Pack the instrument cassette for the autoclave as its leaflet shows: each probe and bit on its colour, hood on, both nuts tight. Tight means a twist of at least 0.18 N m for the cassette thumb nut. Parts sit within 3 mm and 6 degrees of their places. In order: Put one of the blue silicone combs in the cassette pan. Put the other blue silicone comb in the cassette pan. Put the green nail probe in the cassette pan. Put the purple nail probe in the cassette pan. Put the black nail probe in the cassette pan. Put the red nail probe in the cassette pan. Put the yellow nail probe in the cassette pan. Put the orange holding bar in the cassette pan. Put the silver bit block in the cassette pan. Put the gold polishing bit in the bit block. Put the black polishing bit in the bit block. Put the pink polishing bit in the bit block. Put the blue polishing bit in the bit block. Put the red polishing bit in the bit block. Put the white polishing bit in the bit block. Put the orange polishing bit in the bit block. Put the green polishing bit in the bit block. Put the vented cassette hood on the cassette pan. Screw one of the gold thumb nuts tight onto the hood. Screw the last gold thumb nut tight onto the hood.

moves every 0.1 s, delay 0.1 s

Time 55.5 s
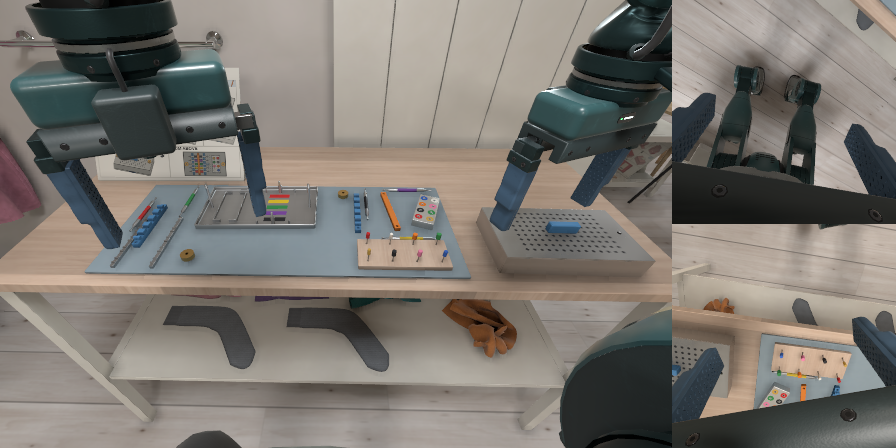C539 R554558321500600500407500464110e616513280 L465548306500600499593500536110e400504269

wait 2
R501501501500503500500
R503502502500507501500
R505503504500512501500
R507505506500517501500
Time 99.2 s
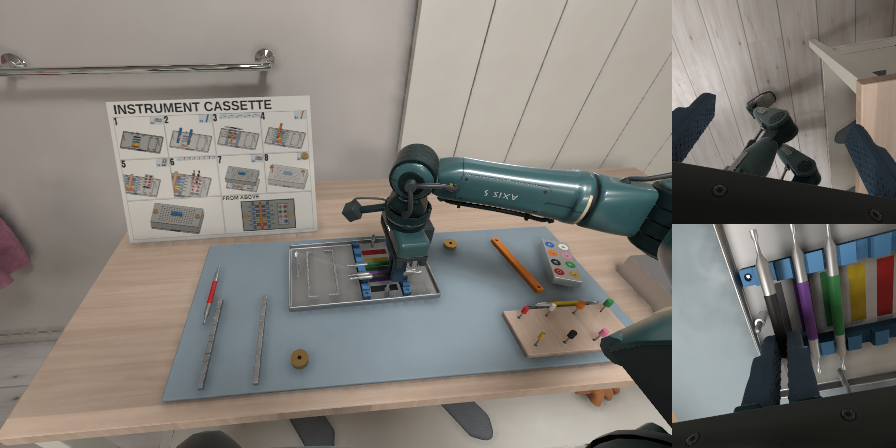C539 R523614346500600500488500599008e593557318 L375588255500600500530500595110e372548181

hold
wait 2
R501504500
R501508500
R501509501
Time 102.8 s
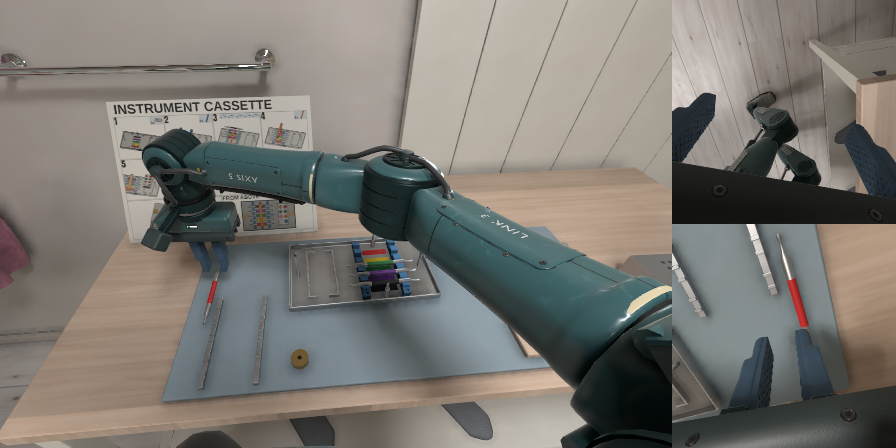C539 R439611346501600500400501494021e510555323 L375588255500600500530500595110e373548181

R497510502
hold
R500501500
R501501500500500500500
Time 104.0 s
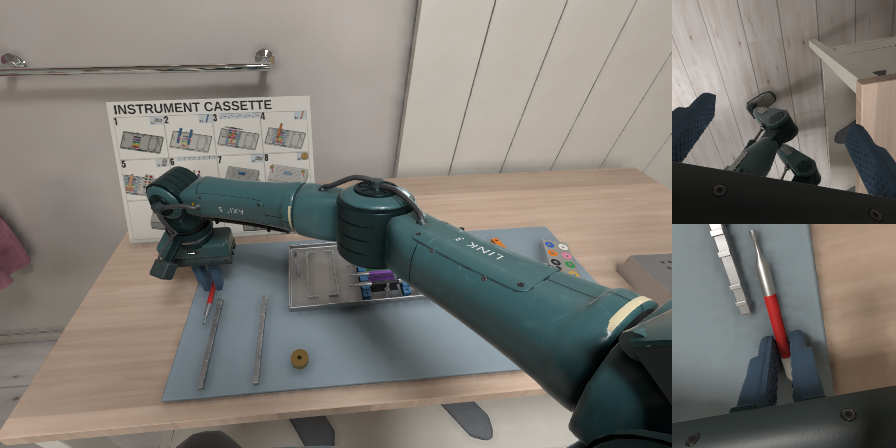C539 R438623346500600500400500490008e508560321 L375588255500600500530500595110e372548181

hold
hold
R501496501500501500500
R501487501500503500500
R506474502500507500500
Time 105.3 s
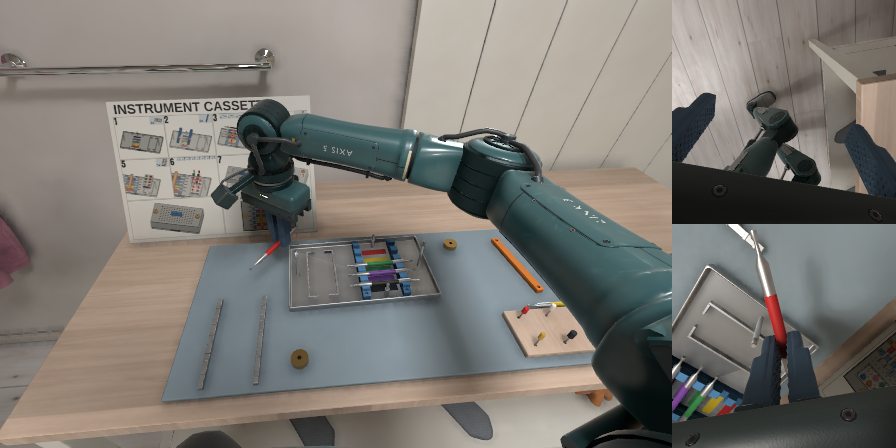C539 R478602358500600500422499563008e550553334 L375588255500600500530500595110e372548181

R563494517500533500500
R563496518500532500500
R563501517499530500500
R558510516499527499500
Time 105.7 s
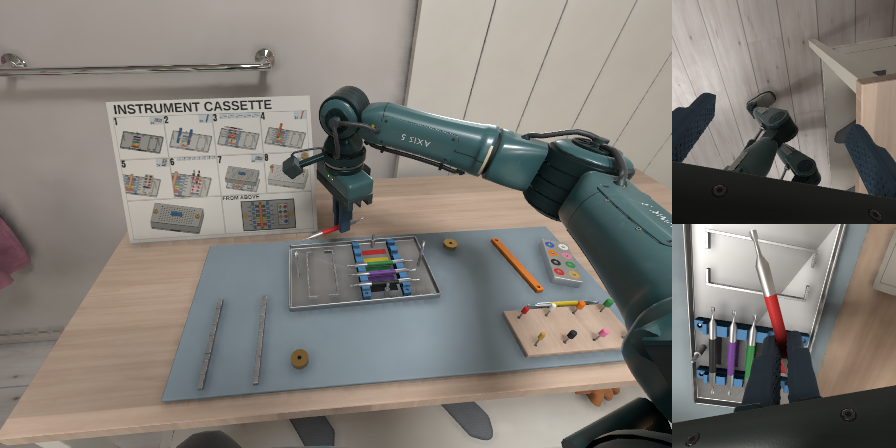C539 R506600366499600500461500592008e572553330 L375588255500600500530500595110e372548181

R546524513500522499500
R531531509500517499500
R515529504500511500500
R505520501501506500500
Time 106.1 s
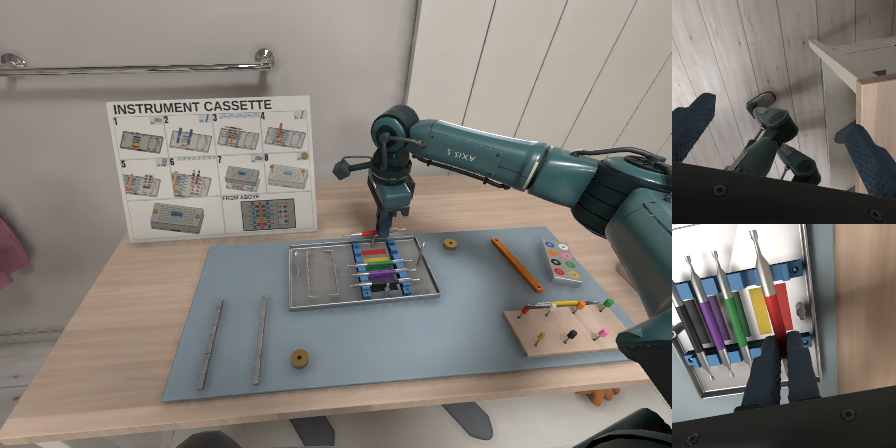C539 R520612370500600499486501599008e581557326 L375588255500600500530500595110e372548181

hold
R500501500500500500500
hold
hold
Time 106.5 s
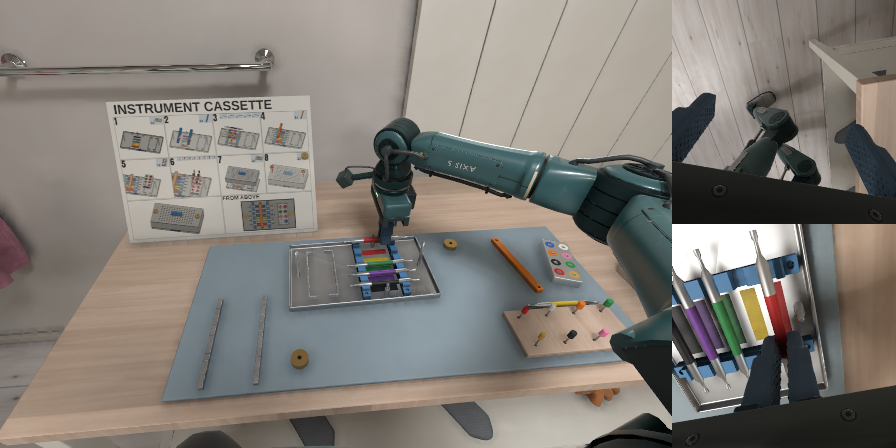C539 R521614370500600500488500599008e582557325 L375588255500600500530500595110e372548181

R499504500
R500509500
R500510500
R500508501
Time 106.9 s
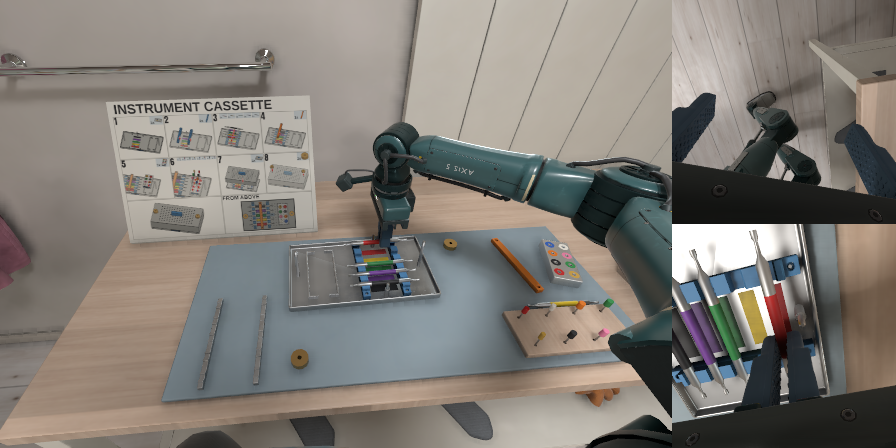C539 R521617370500600500488500599008e581558325 L375588255500600500530500595110e372548181

R500508500
R500508500
R500506500
hold
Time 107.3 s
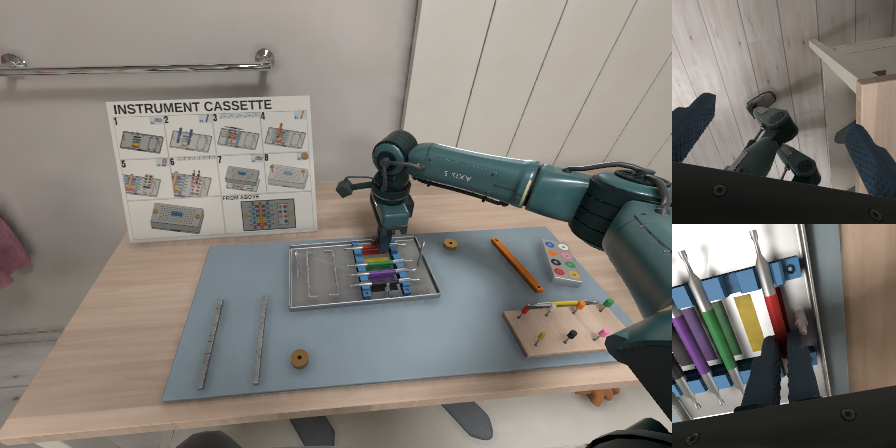C539 R521619370500600500488500599008e581559325 L375588255500600500530500595110e372548181

hold
R500502500500500500510
R500502500500500500506
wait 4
R500502500
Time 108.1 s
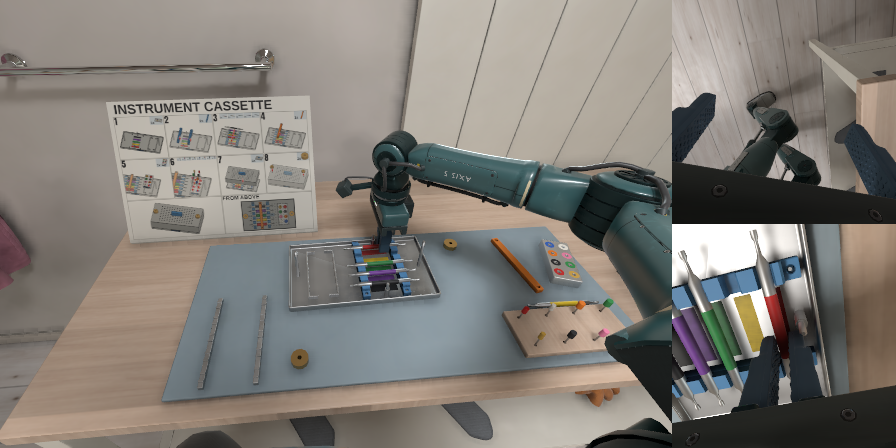C539 R521620370500600500488500599014e581560325 L375588255500600500530500595110e372548181

hold
R500498500500500500507
R500492500
R500482500
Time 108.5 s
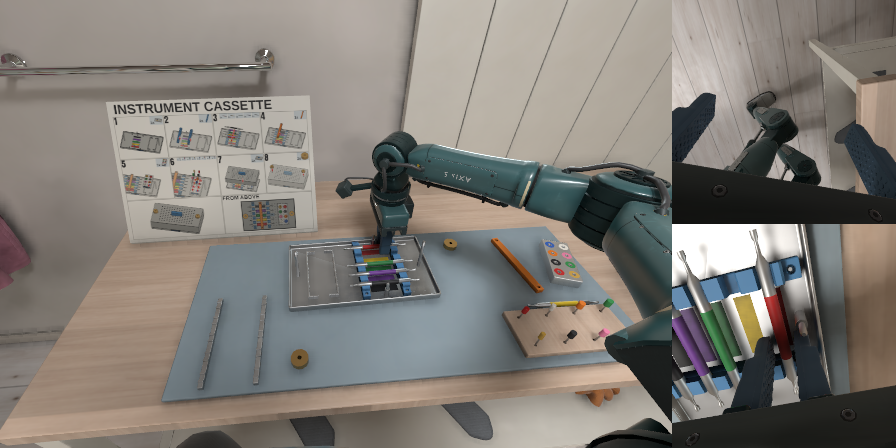C539 R521618370500600500488500599021e581559325 L375588255500600500530500595110e372548181

R502469499
R506459498
R519458492
R536464486500501500500
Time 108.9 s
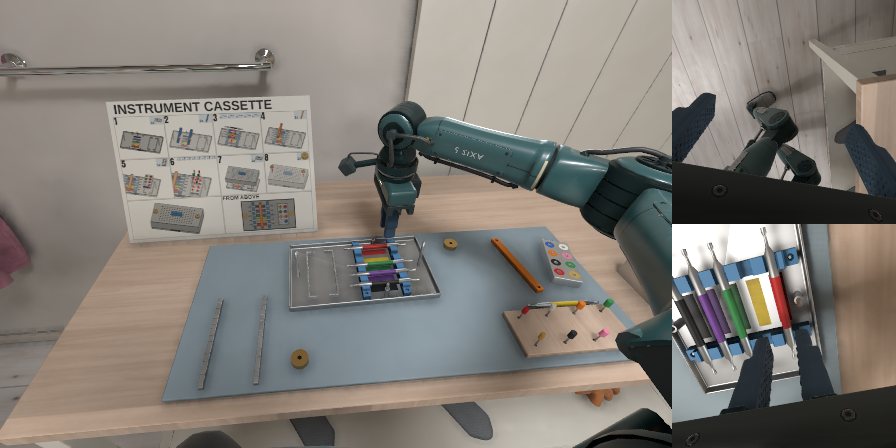C539 R525603368500600500488500599021e586553324 L375588255500600500530500595110e373548181

R551482481
R559501478499501500500
R562510476499501500500
R563511476500501500500
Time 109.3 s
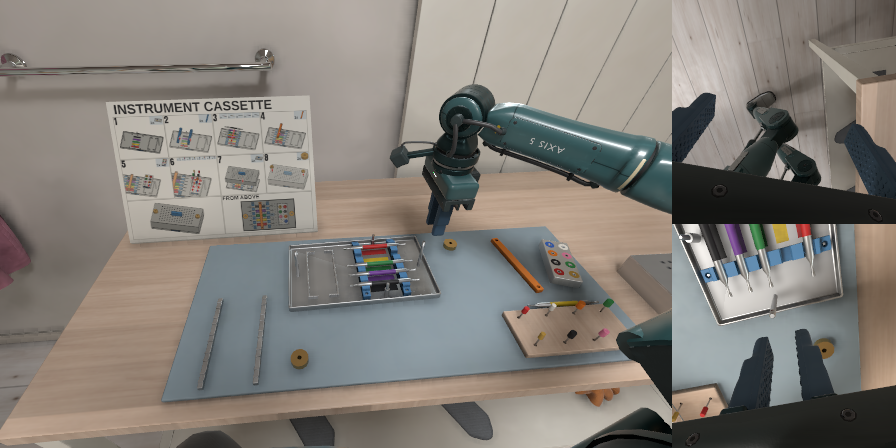C539 R549600359500600500490500599021e605549309 L375588255500600500530500595110e372548181

R563510476500501500500
R563510475499501500500
R563510476499501500500
R562510476500501500500
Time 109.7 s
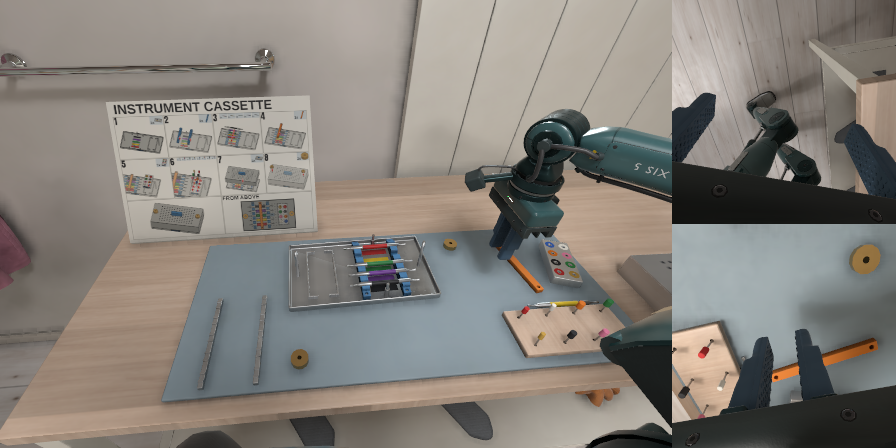C539 R576604349500600500491500600021e620543287 L375588255500600500530500595110e372548181

R558512478500501500500
R551514480
R534518487500501499500
R517520494
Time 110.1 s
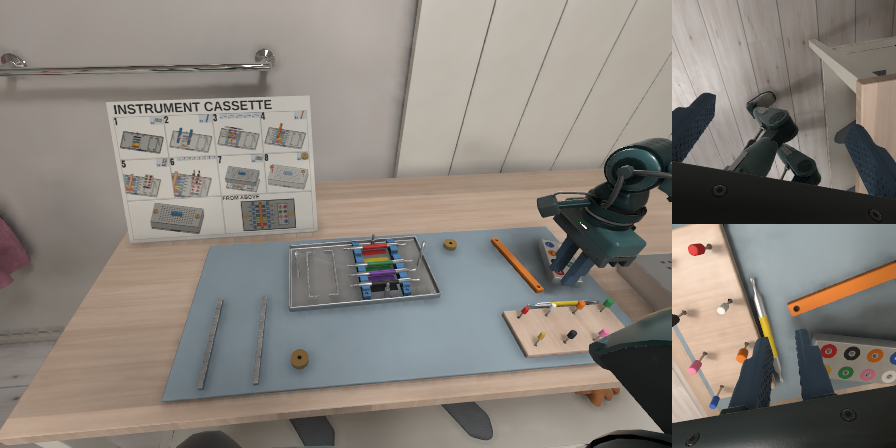C539 R597611341500600500492500600021e624536273 L375588255500600500530500595110e372548181

R506513498
R501504500
hold
R500500500
R500502500
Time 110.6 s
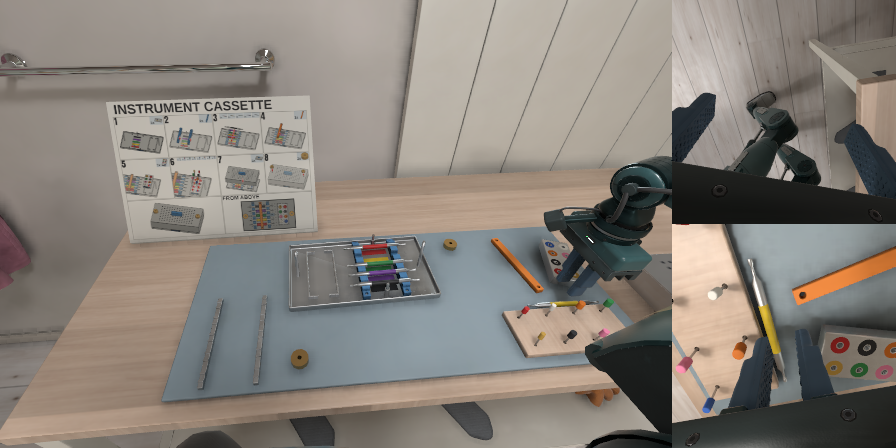C539 R599614340500600500493500600021e624536273 L375588255500600500530500595110e372548181

R500511499
R499519499
R499516500
R500509500
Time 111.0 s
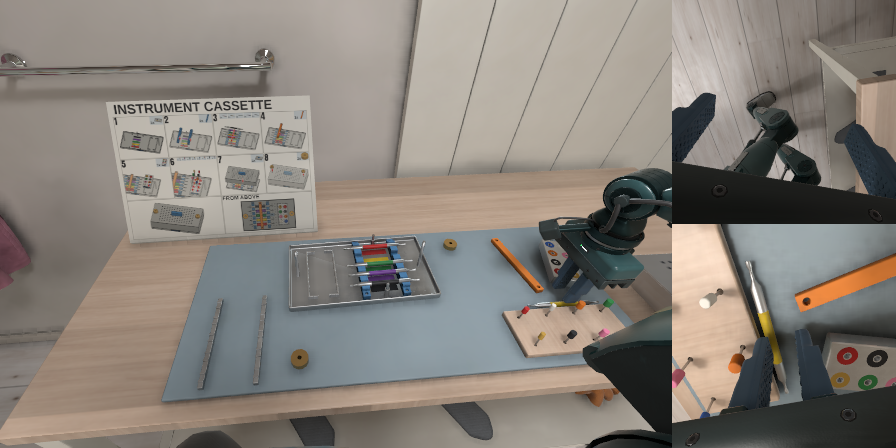C539 R599620340500600500493500600021e624536275 L375588255500600500530500595110e372548181

R500505500
R500503501
R500502502
R500502503
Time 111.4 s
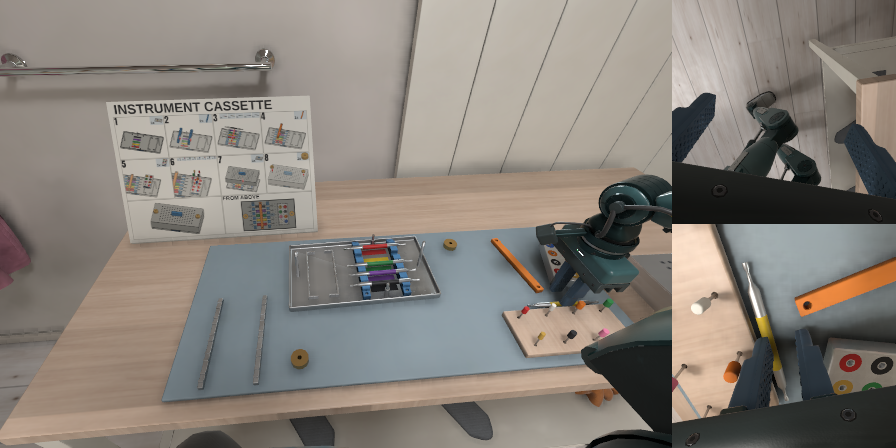C539 R599621340500600500493500600021e624537275 L375588255500600500530500595110e373548181

R500502504
R500502505
R500503505
R500502504
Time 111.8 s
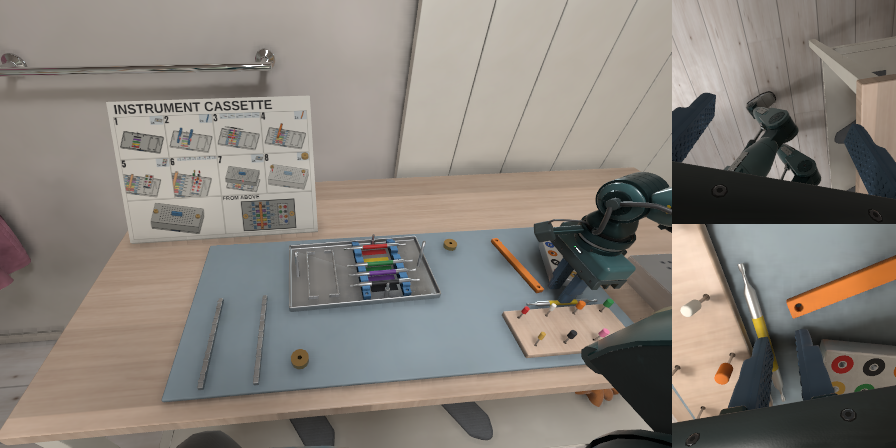C539 R599621342500600500493500600021e623538277 L375588255500600500530500595110e373548181

hold
R500502501
R500500500
R500497500
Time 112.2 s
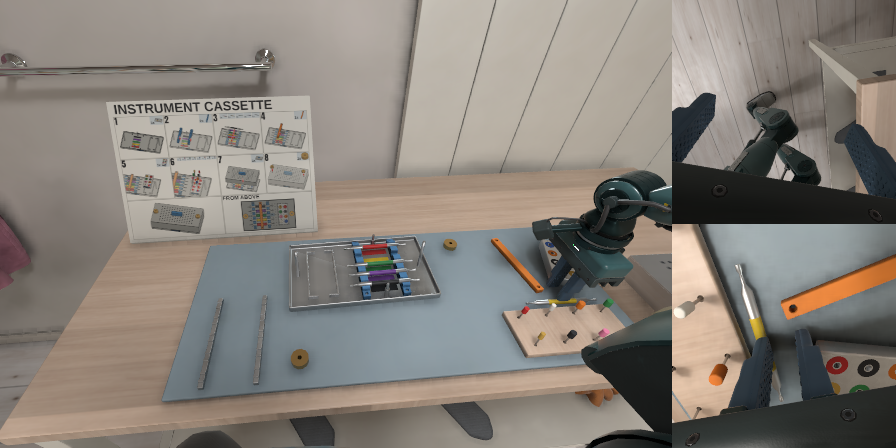C539 R599621343500600500493500600021e623538277 L375588255500600500530500595110e372548181

hold
R500498500
hold
hold
R500501497
